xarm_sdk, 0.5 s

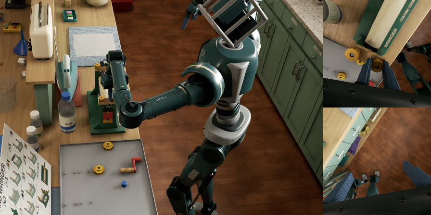R 356 -289 1193, 26 1 -96, 0 -100 -1, 110. L 408 299 1063, 1 0 -100, -55 -83 -1, 24. Base. Camera -415 1521 2286, 33 -68 -65, -86 -50 9
right.set_servo_cartesian([356.5, -288.5, 1192.9, -179.4, -15.2, -0.1])
right.set_gripper_position(850)
left.set_servo_cartesian([407.7, 298.6, 1062.7, -179.6, -0.2, -33.7])
left.set_gripper_position(185)
base.move(0.0, 0.0, 0.0)

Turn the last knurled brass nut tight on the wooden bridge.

right.set_servo_cartesian([356.7, -288.4, 1192.8, -179.4, -15.2, -0.1])
left.set_servo_cartesian([407.4, 298.9, 1062.7, -179.6, -0.3, -34.9])
left.set_gripper_position(303)
base.move(-0.2, -0.1, 0.0)
